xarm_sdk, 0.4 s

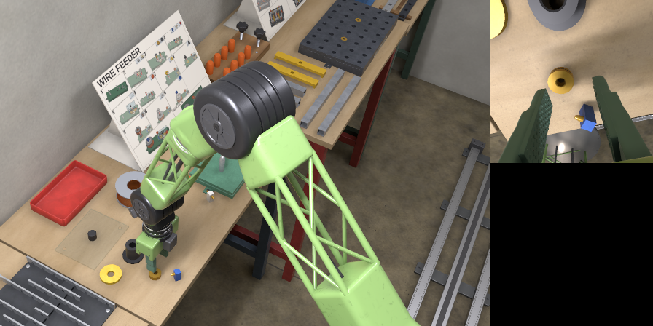R 789 183 43, 1 0 -100, 50 -87 0, 43. Base. Camera -18 574 1352, 55 -42 -72, -53 -85 9
arm.set_servo_cartesian([789.1, 183.1, 42.6, 179.8, -0.3, 29.7])
arm.set_gripper_position(349)
base.move(0.0, 0.0, 0.0)

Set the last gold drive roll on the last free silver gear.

arm.set_servo_cartesian([781.3, 193.6, 24.7, 180.0, -0.3, 29.7])
